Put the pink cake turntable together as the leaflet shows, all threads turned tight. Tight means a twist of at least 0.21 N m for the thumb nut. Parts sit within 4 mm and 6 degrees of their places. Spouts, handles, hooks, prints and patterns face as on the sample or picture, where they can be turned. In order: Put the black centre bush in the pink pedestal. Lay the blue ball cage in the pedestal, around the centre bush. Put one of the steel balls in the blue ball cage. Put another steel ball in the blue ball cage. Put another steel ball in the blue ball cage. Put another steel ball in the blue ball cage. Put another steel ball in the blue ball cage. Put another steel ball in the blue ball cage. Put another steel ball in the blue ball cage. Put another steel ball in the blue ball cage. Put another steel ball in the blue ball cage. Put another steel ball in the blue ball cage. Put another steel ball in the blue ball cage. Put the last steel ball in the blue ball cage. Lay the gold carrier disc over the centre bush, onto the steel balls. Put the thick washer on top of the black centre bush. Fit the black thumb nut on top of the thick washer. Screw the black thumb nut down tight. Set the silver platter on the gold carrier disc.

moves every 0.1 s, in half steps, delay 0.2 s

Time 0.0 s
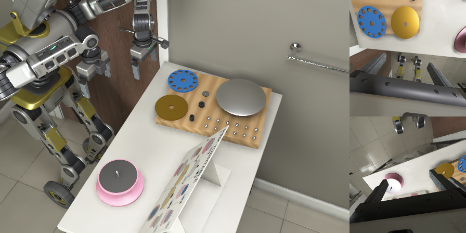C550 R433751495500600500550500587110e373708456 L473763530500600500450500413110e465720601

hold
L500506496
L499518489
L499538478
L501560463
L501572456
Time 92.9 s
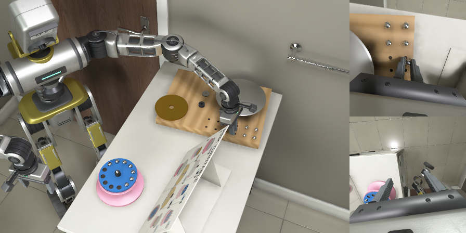C550 R390786411500600500403500524082e320718425 L560812490517598490450500413014e500750545

L391486491503512502500
L388490492505516503500e498490530
L388490489505520503500e497484522
L389490487507524505500e499492509
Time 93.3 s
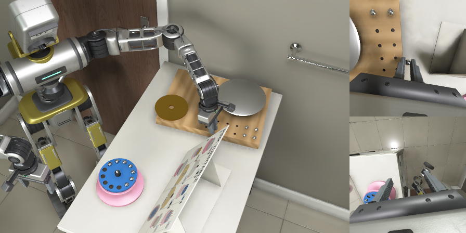C550 R390786411500600500403500524082e320718425 L537808488516598491444501417014e500747558

L388488485508526503500e500492497
L390490479507526505500
L390490471507526505500
L394488466507526505500
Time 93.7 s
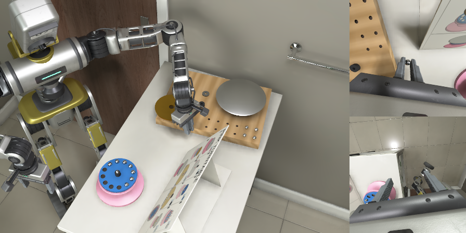C550 R390786411500600500403500524082e320718425 L513806485513599492430504429014e500744561

L395488462507528505500
L396490456507528505500e497482434
L400490451504526505500e491478423
L403488446504526505500
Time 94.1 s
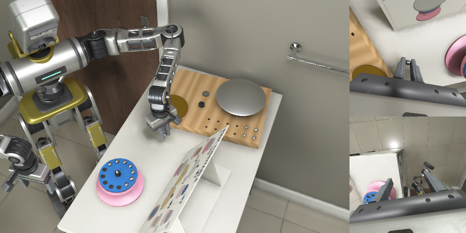C550 R390786411500600500403500524082e320718425 L490803477509599495417505445014e500742552

L407488441504526505500
L410488436504526505500
L411488435504526505500
L413488433504524505500e459490409
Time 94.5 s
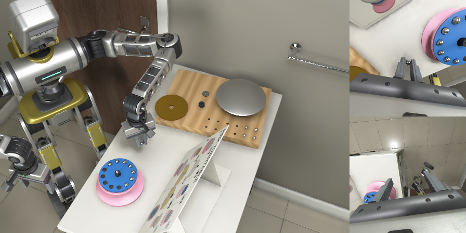C550 R390786411500600500403500524082e320718425 L468801465505600497407504463014e497738534

L413490433502522504500e452492412
L415492433500520503500e445496415
L419498438500516503500e444502424
L440506453500510503500e454506443
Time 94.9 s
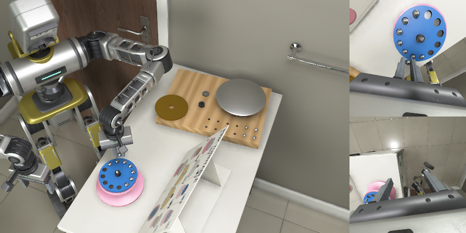C550 R390786411500600500403500524082e320718425 L449798450502600500402501480014e488737514

L465516473
L486514488499502502500
hold
hold
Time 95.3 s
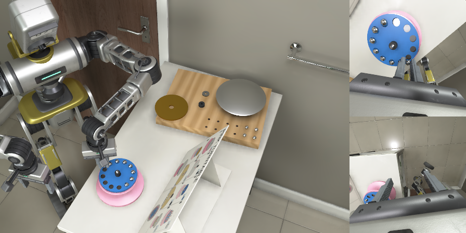C550 R390786411500600500403500524082e320718425 L437800441500600500401500486014e478738501

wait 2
L500508500
L500518500
L498524499
L498522499
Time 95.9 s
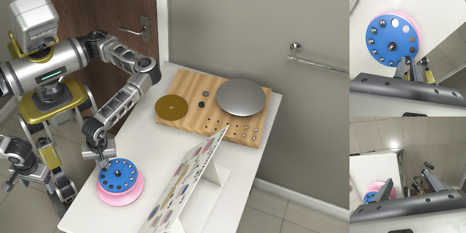C550 R390786411500600500403500524082e320718425 L438802441500600500401500487014e478739500

L500516500
L500508500500500500510
L500504500500500500508
hold
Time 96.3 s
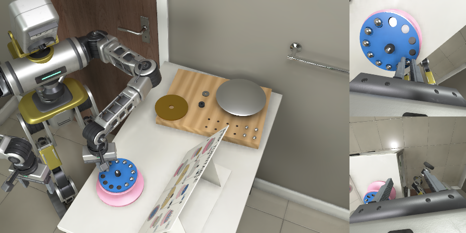C550 R390786411500600500403500524082e320718425 L437806441500600500401500487014e478741500

hold
L502496501
L503484502
L511470508
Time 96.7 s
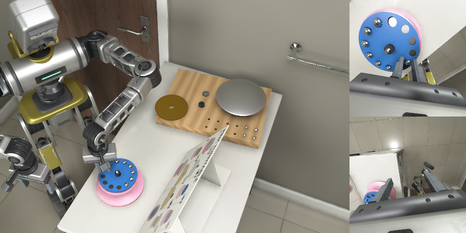C550 R390786411500600500403500524082e320718425 L437806441500600500401500487022e478741500

L540466523498498499500
L568468539498496499506e544478558
L586484551500492497500
L593500556499490494500
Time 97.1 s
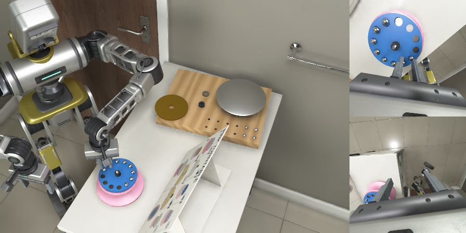C550 R390786411500600500403500524082e320718425 L441801443500600499401500486022e481739504

L596508555496486492500
L598508555494482491500e538500581
L600508553494478491500e533500585
L598508552493476490500e527506583
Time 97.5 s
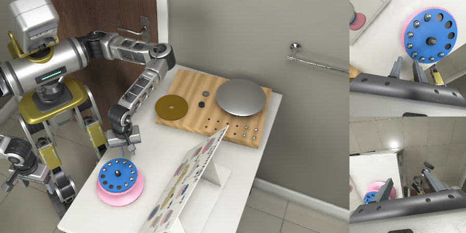C550 R390786411500600500403500524082e320718425 L464800457505600497403504477028e494738525

L600508549493476490500e521508581
L601508547491476491500
L604508544490476490500
L603510541490476490500
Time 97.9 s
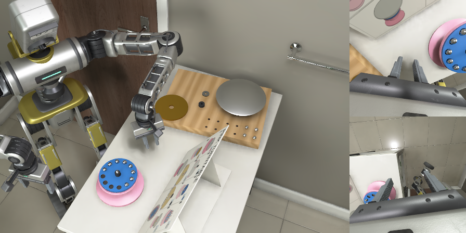C550 R390786411500600500403500524082e320718425 L486801468513599492409509459028e499740543

L604508540490478490500
L604508540490478490500e500510556
L605508538489476492500e498508545
L605506535487476491500e497508539
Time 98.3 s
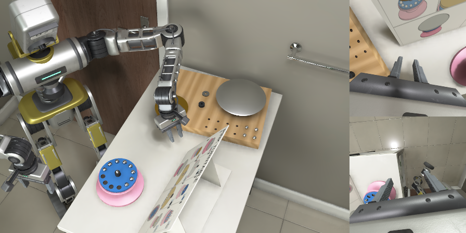C550 R390786411500600500403500524082e320718425 L506803476520597488417510445028e500743554

L606506534487478491500
L607506532486478492500
L609508533486478492500
L607508532486478492500
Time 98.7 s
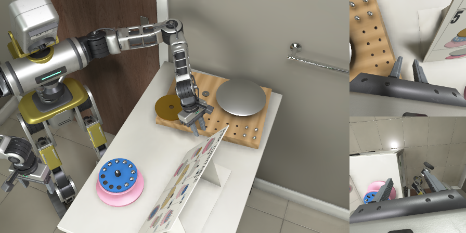C550 R390785411500600500403500524082e320718425 L530805484529594483429509430028e500745564

L606506531487480494500
L606506531487482494500
L604506527489486495500
L596506524491488496500e504504466
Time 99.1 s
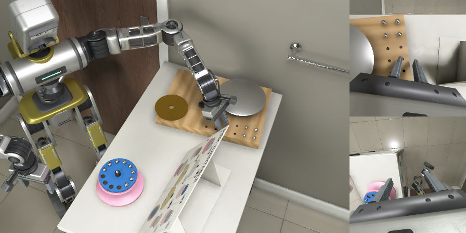C550 R390786411500600500403500524082e320718425 L554806491536591479442505419028e499748566

L572504516492492497500e505502469
L545502510497496498500
L519502504
hold
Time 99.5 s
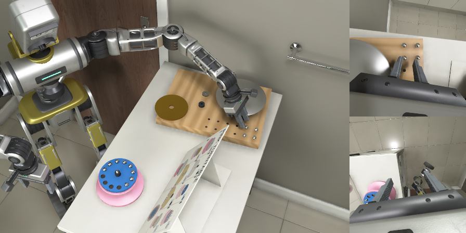C550 R390785411500600500403500524082e320718425 L574808497541588476450500414028e500749560

hold
hold
L500500500
hold
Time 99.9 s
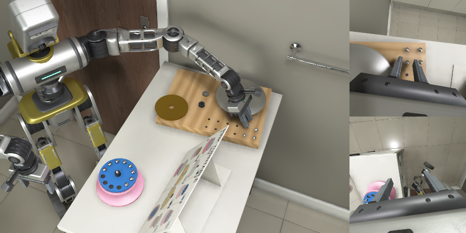C550 R390786411500600500403500524082e320718425 L577808498541588476450500413028e500749558

hold
L500512500
L500526497
L500532497
L498530499
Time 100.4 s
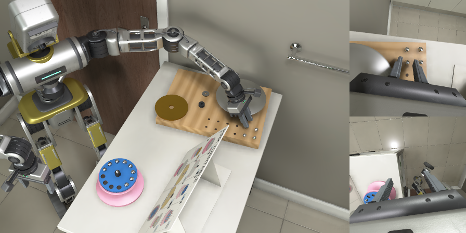C550 R390786411500600500403500524082e320718425 L577810498542588476450500413028e500750558

L500520500
L500512500500500500483
hold
hold
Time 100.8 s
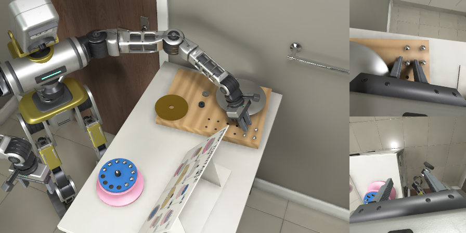C550 R390786411500600500403500524082e320718425 L577815497541588476450500413028e500752557

L500500500
R500500500500502500500 L500498500
R500500500500510500500 L498488499500500500495
R500500500500520500500 L492474497
R500500500500534500500 L470460491
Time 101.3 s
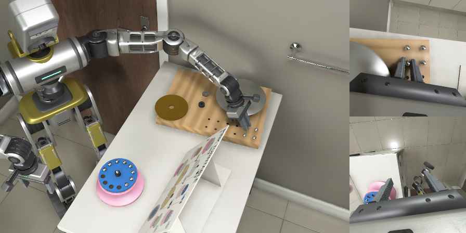C550 R390786411500600500403500526082e320718425 L576815497541588476450500413014e500752557

R500500500500544500500 L441454483500500503500
R500498500500538500500e498512496 L418464474502502504500
R500500500500526500500 L402478469504504505500e495484528
R498502499500514500500 L394486467505504506500e497484515
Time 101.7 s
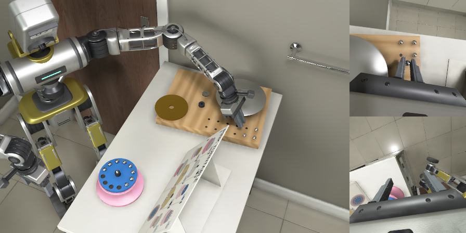C550 R390785411500600500413500550082e321717426 L567806494541588476450500413014e500749562

L394488467507504507500e499484502
R500500500 L392492465509504509500
L392490465507506510500
L393490464507506510500
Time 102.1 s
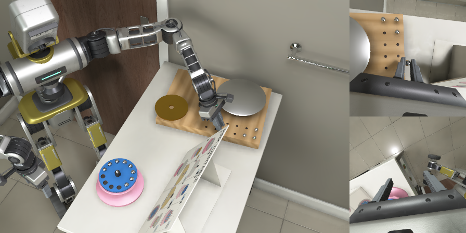C550 R390786411500600500418500558082e320719425 L545803487537591479447502415014e499746566

L395490462509506511500
L394490459509506511500
L395490458507506510500e502482452
L396490456507506510500e500480441
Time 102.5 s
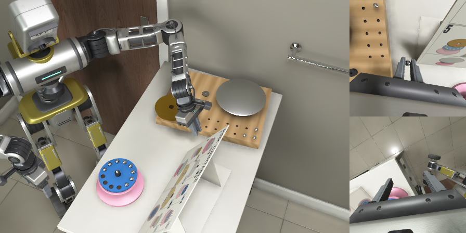C550 R390786411500600500418500558082e320718425 L521801479529594484444503418014e500744561

L398490454507506510500e497482434
L399490453507506510500e494482429
R500500500 L401490450507506510500e489482426
L402488448506506512500
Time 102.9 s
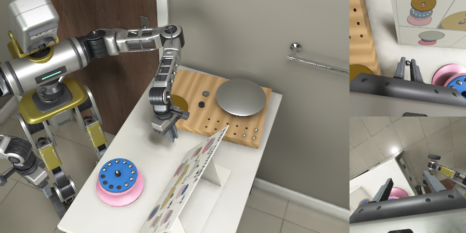C550 R390785411500600500418500557082e320718425 L498799469522597488440504420014e500740549

L402488445505506511500
L403490443506506509500
L406490443507508510500e466488417
L407490441506508512500e458488417
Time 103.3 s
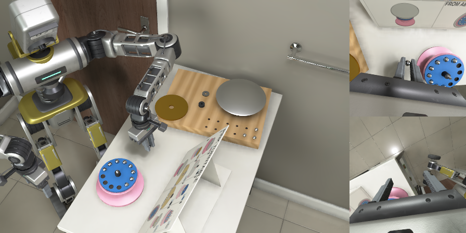C550 R390785411500600500418500557082e320718425 L476796458514599492436503423014e496737531

L405488440505506511500
L404492442506506509500
L408498443504504508500
L419514448503504507500
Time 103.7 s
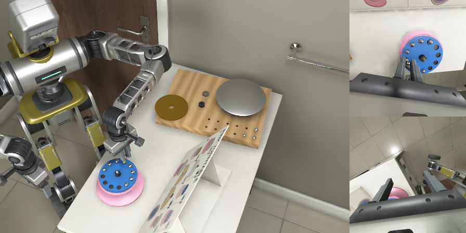C550 R390785411500600500418500557082e320718425 L455794445506600497432502427014e487735512

L432526457503504507500
L458530473e469514468
L484526488
L497516498499500502500
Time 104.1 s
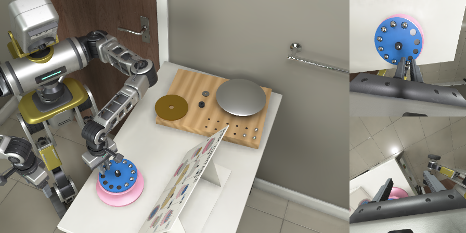C550 R390785411500600500418500557082e320718425 L438797434500600500430501429014e475738498

hold
L500500500
hold
hold
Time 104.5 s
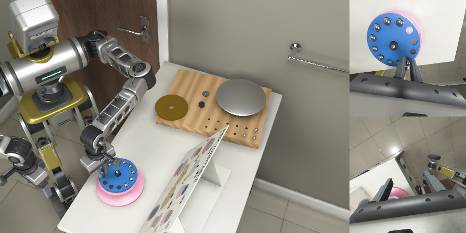C550 R390785411500600500418500557082e320718425 L437800434500600500430500429014e474740496

L500510500
L500520500
L500524500
L500520500
L499516502
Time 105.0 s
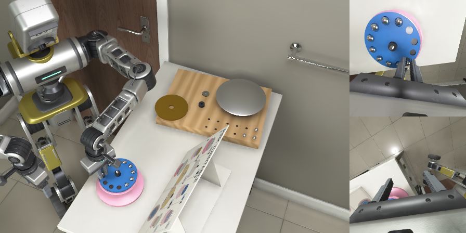C550 R390785411500600500418500557082e320718425 L437803434500600500430500429014e474741496

L500510500500500500510
L500504500500500500508
L500500500
hold
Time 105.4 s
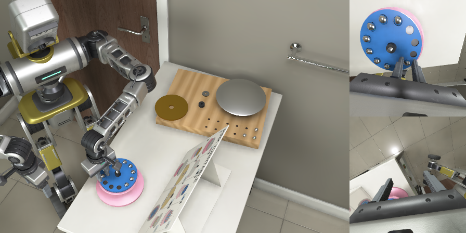C550 R390785411500600500418500557082e320718425 L437806434500600500430500429023e474743496

L500496500
L500484500
L503468502
L516450516
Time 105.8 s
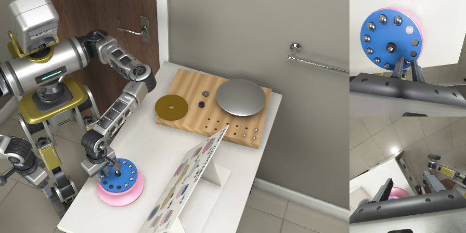C550 R390785411500600500418500557082e320718425 L437805434500600500430500429022e474743496

L532442535e531464536
L553462557e550474557
L568490573500500497506e563490577
L577506579498498496500e564498587
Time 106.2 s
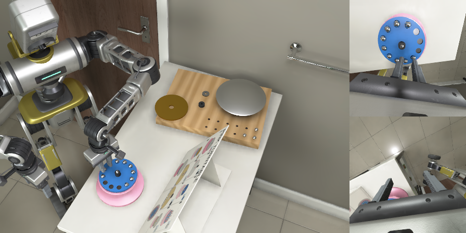C550 R390786411500600500418500557082e320718425 L442795439500600499430500429022e477737500

L577508579498496496500e555500588
L578508580497496493500
L578508580497496490500
L581508577495494489500
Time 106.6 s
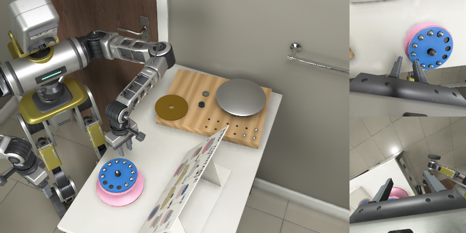C550 R390785411500600500418500557082e320718425 L459796456503600497431500428028e491736518

L584508572494492488500
L589510565494492488500e518512599
L592510560495494489500e511510596
L597508554494494491500
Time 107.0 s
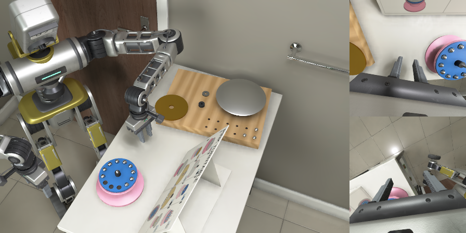C550 R390785411500600500418500557082e320718425 L480798474512599492435502424028e499739546

L602506546493494490500
L605508538494492488500
L607508532494492488500
L609508523491494489500
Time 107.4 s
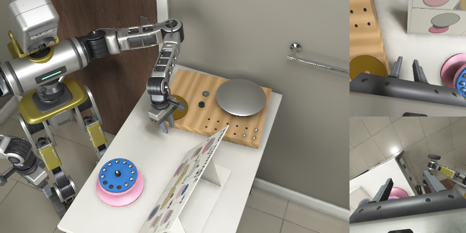C550 R390785411500600500418500557082e320718425 L502799485520597488439503421028e499743563

L611508517491494489500
L613508509493494490500e497502510
L614508502493492490500e501498496
L613506497491492489500e503500485
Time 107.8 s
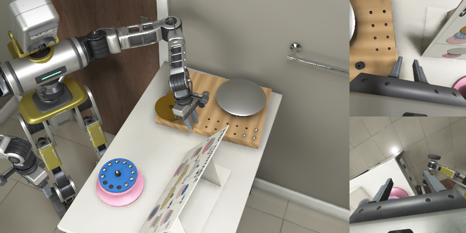C550 R390785411500600500418500557082e320718425 L527801489528594483443502418028e498746569

L612506494491494489500
L611504493491494489500
L611506493491494491500
L606510492493496493500
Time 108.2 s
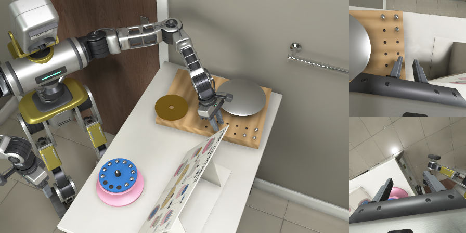C550 R390785411500600500418500557082e320718425 L549803489536591480447502415028e499746566

L595516494495498494500
L565520495496498495500
L535520493
L513512495497500498500
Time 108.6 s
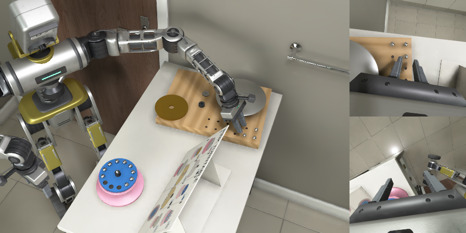C550 R390785411500600500418500557082e320718425 L571806488540589477450500414028e500748556

L502504497
hold
hold
hold
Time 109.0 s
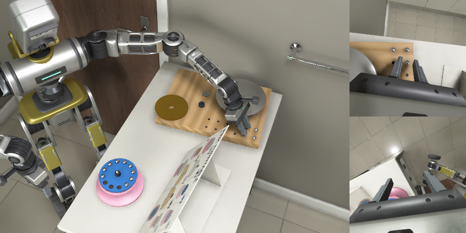C550 R390785411500600500418500557082e320718425 L573808488542588476450500413028e501750552

hold
L500512497
L500524497
L498530499
L498528499
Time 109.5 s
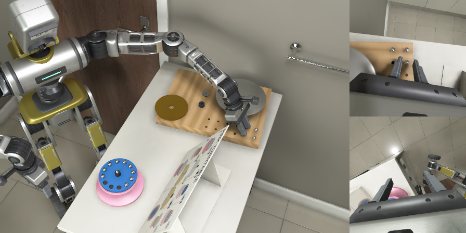C550 R390785411500600500418500557082e320718425 L573809487542588476450500413028e501750552

L498522499
L500512497
hold
hold
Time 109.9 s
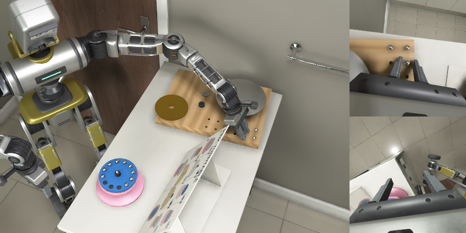C550 R390785411500600500418500557082e320718425 L573815487542588476450500413028e501753551

L499500502500500500483
hold
hold
hold
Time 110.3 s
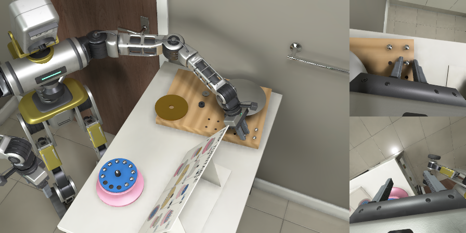C550 R390785411500600500418500557082e320718425 L573815487542588476450500413014e501753551

L498498499500500500495
Re500498500 L486482500e500482510
L468466500
L436466501502500501500
L405476499
